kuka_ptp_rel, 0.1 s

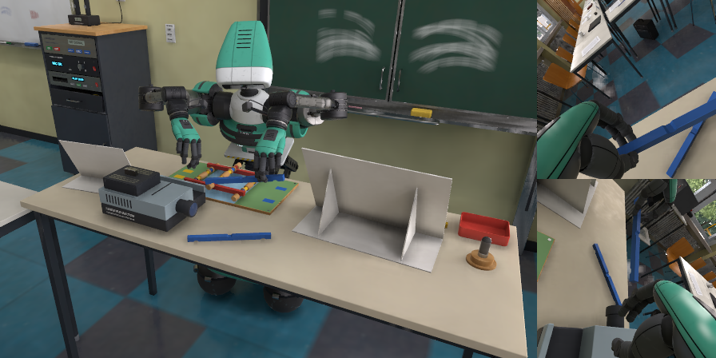R joints 123 21 -84 72 95 -67 -9, 659 12 173, 16 -9 -98, 52 86 1, 29, tips 14 25 125, 23 68 126, 7 68 125, -10 41 66, -22 39 60. L joints 137 41 -105 63 93 -69 22, 722 289 200, 0 0 -100, -100 0 0, 9, tips 15 -35 124, 23 -59 125, 6 -59 124, -10 -43 56, -22 -41 51. Torso joints 112. Base. Camera 1785 673 715, -86 -30 -42, -34 94 2

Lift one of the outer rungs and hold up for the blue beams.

R: PTP_REL {A1 0.02, A2 0.12, A3 0.02, A4 0.17, A5 -0.01, A6 0.00, A7 0.06}
L: PTP_REL {A1 0.07, A2 0.04, A3 0.00, A4 0.12, A5 -0.04, A6 -0.04, A7 0.07}
L: GRIP(0.0)
SET_base({forward -2.4, left -21.5, turn_left 0.26})
